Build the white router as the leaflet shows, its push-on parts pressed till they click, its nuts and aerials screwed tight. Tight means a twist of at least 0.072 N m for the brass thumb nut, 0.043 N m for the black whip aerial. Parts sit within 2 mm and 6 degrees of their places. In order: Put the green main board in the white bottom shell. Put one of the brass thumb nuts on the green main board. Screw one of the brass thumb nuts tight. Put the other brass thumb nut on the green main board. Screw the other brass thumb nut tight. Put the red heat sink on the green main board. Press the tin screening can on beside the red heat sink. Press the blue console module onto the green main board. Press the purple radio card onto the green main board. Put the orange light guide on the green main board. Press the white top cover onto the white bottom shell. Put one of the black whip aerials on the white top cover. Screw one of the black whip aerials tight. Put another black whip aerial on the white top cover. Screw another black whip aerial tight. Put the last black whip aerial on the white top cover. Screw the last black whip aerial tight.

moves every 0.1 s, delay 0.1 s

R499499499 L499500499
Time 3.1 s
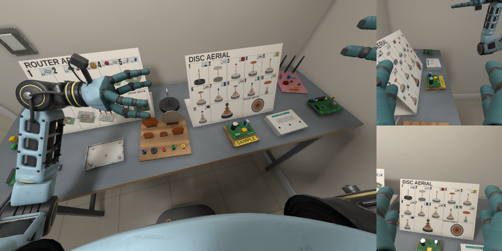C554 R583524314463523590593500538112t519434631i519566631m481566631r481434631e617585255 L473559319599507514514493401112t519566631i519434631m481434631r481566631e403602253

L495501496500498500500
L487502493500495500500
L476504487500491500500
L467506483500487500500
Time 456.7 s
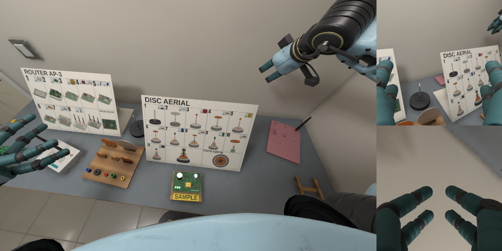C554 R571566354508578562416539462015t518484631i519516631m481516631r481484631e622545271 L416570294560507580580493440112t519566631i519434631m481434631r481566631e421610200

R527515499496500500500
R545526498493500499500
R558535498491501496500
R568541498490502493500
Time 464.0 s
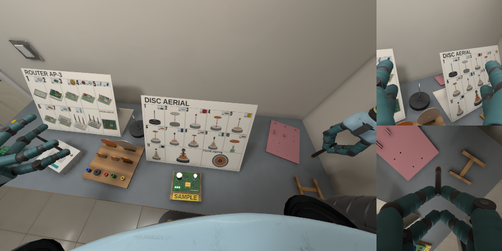C554 R617599300493600496539499408003t518489631i519509631m481507631r481494631e624555227 L416570294560507580580493440112t519566631i519434631m481434631r481566631e421610200

hold
hold
B499505501
B498514502
B497524504
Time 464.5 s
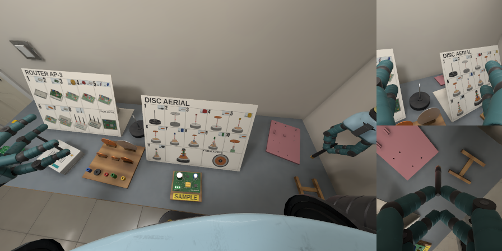C554 R616599300492600495539499408003t518489631i519509631m481507631r481494631e622555227 L416570294560508580580494440112t519566631i519434631m481434631r481566631e419610200

B495534506
B494543508
B493552509
B492558510
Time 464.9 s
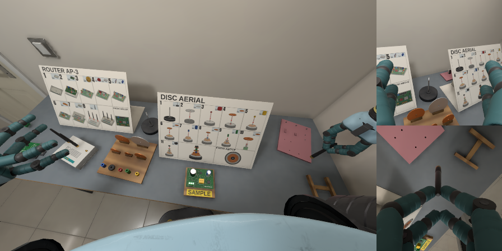C554 R616599300492600495539499408003t518489631i519509631m481507631r481494631e624555227 L415570294560507580580493440112t519566631i519434631m481434631r481566631e420610200

B491563510
B490567511
B490570512
B489572512
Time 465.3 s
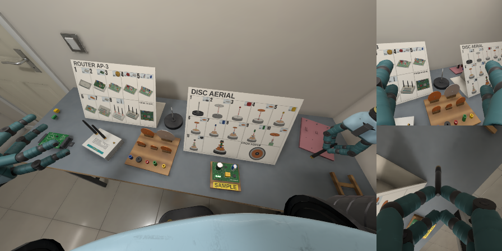C554 R617599300492600495539499408003t518489631i519509631m481507631r481494631e624555227 L416570294560507580580493440112t519566631i519434631m481434631r481566631e420610200

B490571512
B490569512
B491564511
B491560510
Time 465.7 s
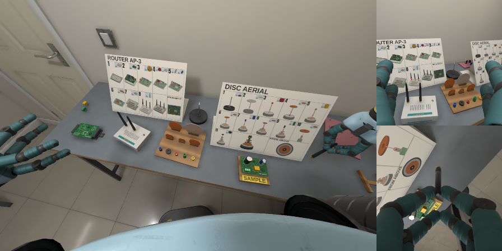C554 R617598300493600495539499408003t518489631i519509631m481507631r481494631e625555227 L416570294560507580580493440112t519566631i519434631m481434631r481566631e421610200

B492553509
B493546508
B495537506
B496528505
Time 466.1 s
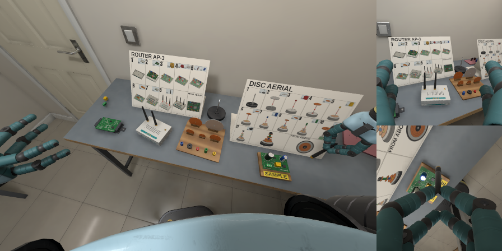C554 R617598300493600495539499408003t518489631i519509631m481507631r481494631e625555228 L416570294560507580580493440112t519566631i519434631m481434631r481566631e422610200

B498517503
hold
hold
hold
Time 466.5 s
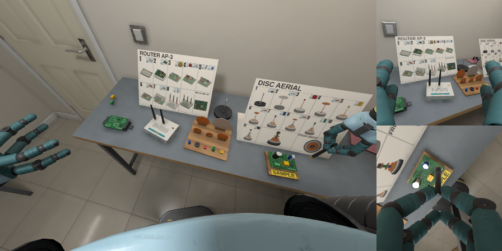C554 R617599300493600495539499408003t518489631i519509631m481507631r481494631e625555227 L416570294560507580580493440112t519566631i519434631m481434631r481566631e421610200

hold
hold
hold
R483499505501494500500
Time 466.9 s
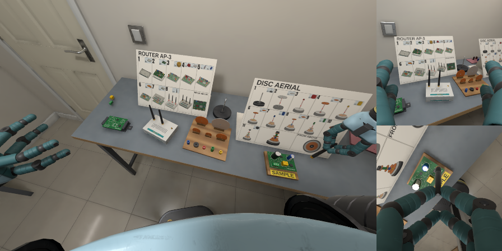C554 R617599300493600495539499408003t518489631i519509631m481507631r481494631e624555227 L416570294560507580580493440112t519566631i519434631m481434631r481566631e421610200

R468501512501487500500
R447502520502475500500
R430502526503464500500
R419502530504454500500
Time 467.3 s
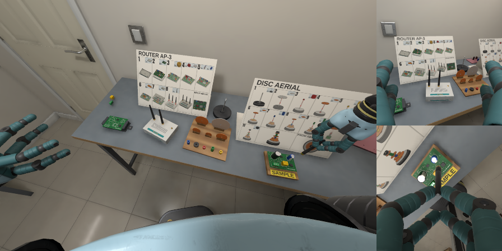C554 R604599305494600496558500418003t518489631i519509631m481507631r481494631e626554235 L416570294560507580580493440112t519566631i519434631m481434631r481566631e420610200

R414502531505447500500
R412502531505440500500
R411502531505435500500
R411502531504431500500
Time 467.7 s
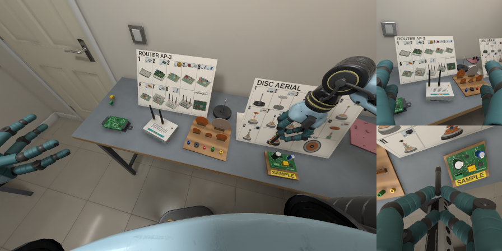C554 R578600315498600497594501465003t518489631i519509631m481507631r481494631e626551257 L416570294560507580580493440112t519566631i519434631m481434631r481566631e421610200

R411503531504428500500e469489588 Le500500499
R411502531503426500500e457487587
R411502531503425499500
R411502531503425498500
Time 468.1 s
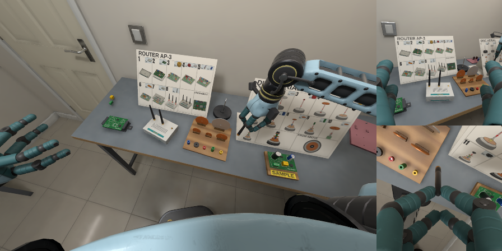C554 R551601326500600498591500540004t518489631i519509631m481507631r481494631e615547284 L416570294560507580580493441112t519566631i519434631m481434631r481566631e421609199

R411502531502425498500
R411502531501427498500
R411502531501429498500
R411502531500433498500e415497541
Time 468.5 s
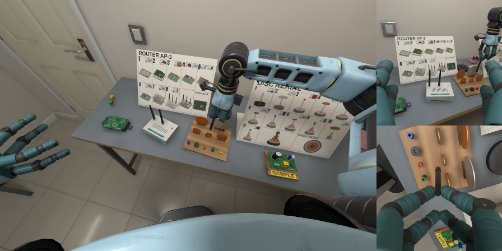C554 R525602336504600500536498593003t518489631i519509631m481507631r481494631e593546305 L416570293560507580580493441112t519566631i519434631m481434631r481566631e421609199

R412503531500437497500
R413504531500443497500
R417507529500449498500
R430514524500459498500
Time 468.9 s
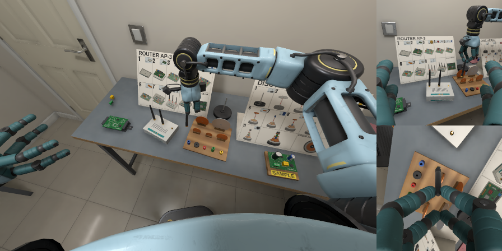C554 R498603346507600501474500597003t518489631i519509631m481507631r481494631e564546314 L416570293560507580580493441112t519566631i519434631m481434631r481566631e421609199

R446521518501470499500
R467524511501481500500
R484522506
R495515503
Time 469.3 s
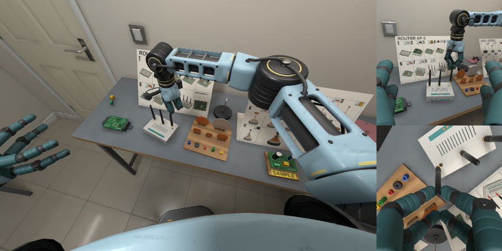C554 R485610351508600503450502586003t518489631i519509631m481507631r481494631e548550313 L416570293560507580580493440112t519566631i519434631m481434631r481566631e422609199

hold
hold
hold
hold
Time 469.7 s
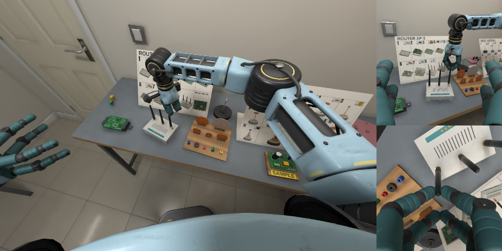C554 R484612351507600503449501586003t518489631i519509631m481507631r481494631e548551313 L416570293560507580580493440112t519566631i519434631m481434631r481566631e421609199

hold
Ri500494498
hold
R502499499
R504500499
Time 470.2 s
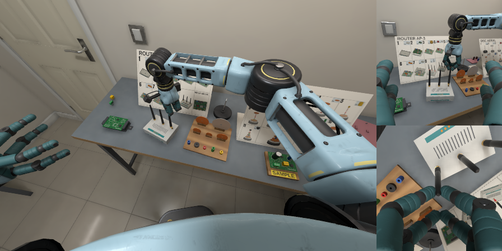C554 R484612351507600504449501586004t518489631i519509632m481507631r481494631e548551313 L416570293560507580580493440112t519566631i519434631m481434631r481566631e421609199

hold
hold
hold
hold
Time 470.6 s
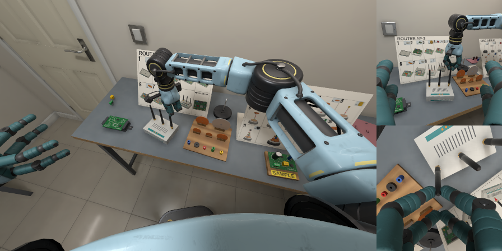C554 R485612351507600504449501586004t518489631i519509632m481507631r481494631e548551313 L416570293560507580580493440112t519566631i519434631m481434631r481566631e421609199

R501500499501500500500
R501501499502500500500
R502503499503500501500
R502504499
R502505499502500501500
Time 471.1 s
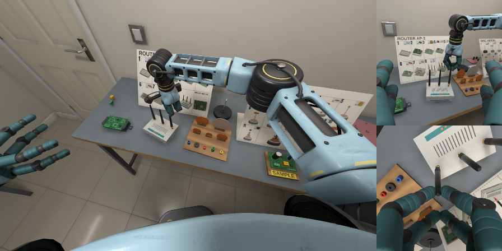C554 R485613351507600506449499586004t518489631i519509632m481507631r481494631e549551313 L416570293560507580580493440112t519566631i519434631m481434631r481566631e421609199

R501506499
R501506498501504500500
R502504495500524500500
R503502492500548500500
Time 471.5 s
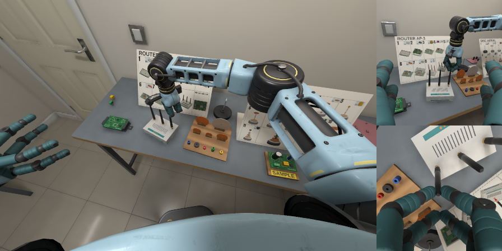C554 R485615351507600507450497587004t518489631i519509632m481507631r481494631e549552313 L416570293560507580580493440112t519566631i519434631m481434631r481566631e421609199

R504500489500567500500
R502500488500576500500
R499499488500579500500
R497499488500581500500
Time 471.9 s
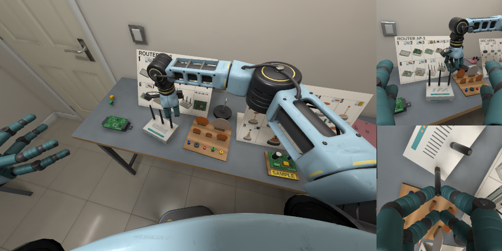C554 R485615348509600501515498599003t518489631i519509632m481507631r481494631e548553313 L416570293560507580580493440112t519566631i519434631m481434631r481566631e421609199

R494499489501581500500
R493500491500582500500
R491500493500582500500
R490500495500582500500
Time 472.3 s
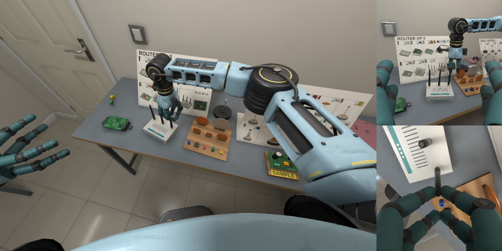C554 R483615345507600494585497552004t518489631i519509632m481507631r481494631e547554313 L416570293560507580580493440112t519566631i519434631m481434631r481566631e421609199

R490500498500581500500
R490500500500581500500
R490499503500581500500
R491499505500581500500
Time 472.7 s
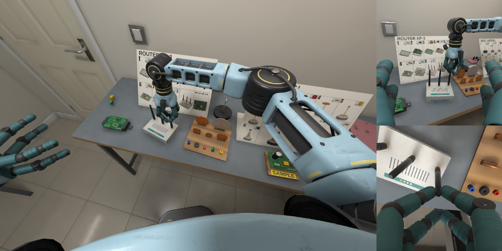C554 R480615344500600491595497469003t518489631i519509632m481507631r481494631e547554313 L416570293560507580580493440112t519566631i519434631m481434631r481566631e421609199

R492499507500581500500
R494499509500581500500
R497499510500581500500
R499499511500581500500
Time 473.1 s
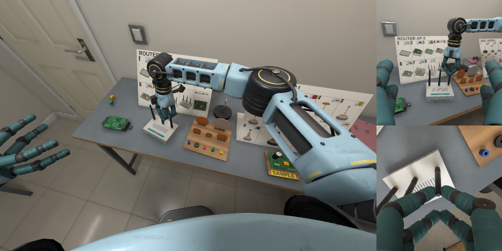C554 R477615347493600494538497408003t518489631i519509632m481507631r481494631e548554313 L416570293560507580580493440112t519566631i519434631m481434631r481566631e421609199

R502499511500581500500e503493501
R504499510500581500500
R507499509501582500500
R508499508501582500500
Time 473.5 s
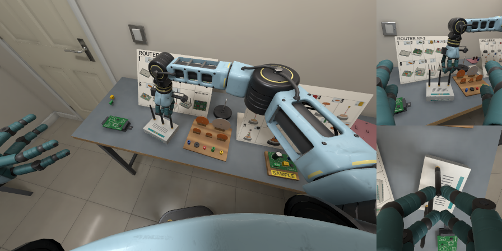C554 R477615350491600501454497411004t518489631i519509632m481507631r481494631e549552313 L416570293560507580580493440112t519566631i519434631m481434631r481566631e421609199

R510499506500582500500
R511499504500577501500
R509499502500557501500
R506499501500534500500
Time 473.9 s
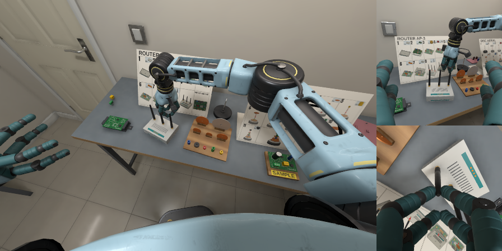C554 R480615353495600508403497476003t518489631i519509632m481507631r481494631e550551313 L416570293560507580580493440112t519566631i519434631m481434631r481566631e421609199

hold
hold
hold
hold
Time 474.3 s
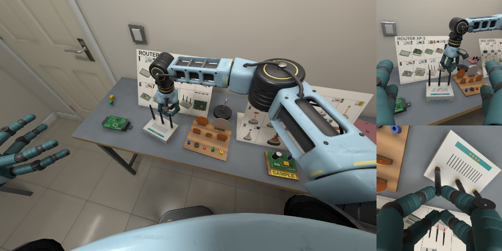C554 R480615353497600508400498496003t518489631i519509632m481507631r481494631e550551313 L416570293560507580580493440112t519566631i519434631m481434631r481566631e421609199

Rt500503499i500495498m500497499r500503499
Rt500501500i500498500m500499500r500501500
Rt500499500i500501500m500501500r500499500
Rt500497500i500503500m500503500r500497500
Rt500496500i500504500m500504500r500496500
Rm500504500
Rt500499500i500505500m500504500r500494500
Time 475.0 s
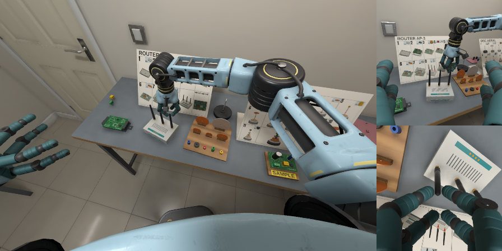C554 R480615353497600508400498496011t518485631i519512632m481511631r481491631e550551313 L416570293560507580580493440112t519566631i519434631m481434631r481566631e421609199

Rt500501500i500503499m500503500
R501500499501496500500
R498499498501477499500i500500499r500498500
R495499498501455498500m500501500
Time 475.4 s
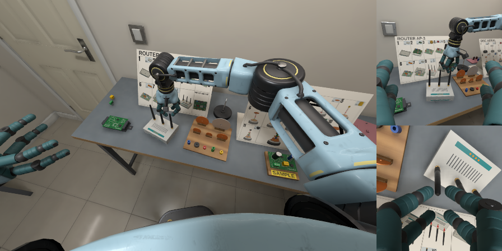C554 R480615353497600509400498491013t518486631i519515631m481514631r481486631e550551313 L416570293560507580580493440112t519566631i519434631m481434631r481566631e421609199

R492498496501436498500
R492499494500427499500
R493499491500423499500
R494499490500422500500
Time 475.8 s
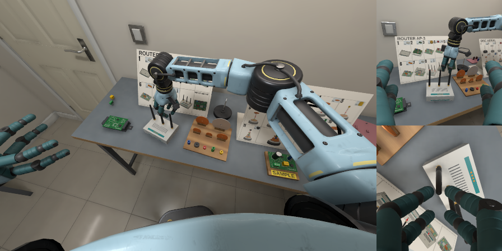C554 R478615352494600505431500428012t518486631i519515631m481514631r481486631e549552313 L416570293560507580580493440112t519566631i519434631m481434631r481566631e421609199

R496499488500422500500
R498499488500422501500
R501499488500422501500
R504500488500421501500
